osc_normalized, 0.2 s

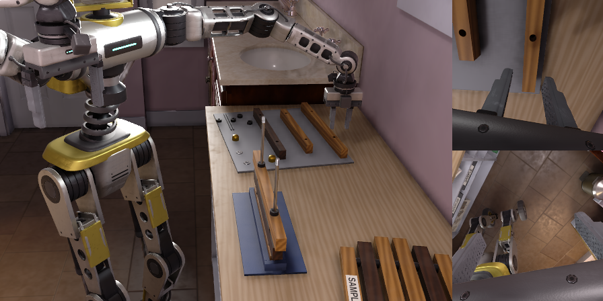R 336 -322 437, 0 0 -100, 0 -100 0, 110. L 410 610 104, -1 1 -100, 77 64 0, 37. Base. Camera 1054 -799 778, -55 70 -46, 78 62 1

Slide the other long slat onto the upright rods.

[0.000, 0.000, 0.000, 0.000, 0.000, 0.000, -1.00, -0.029, 0.052, 0.000, -0.016, -0.002, 0.153, 0.33, 0.000, 0.000, 0.000]
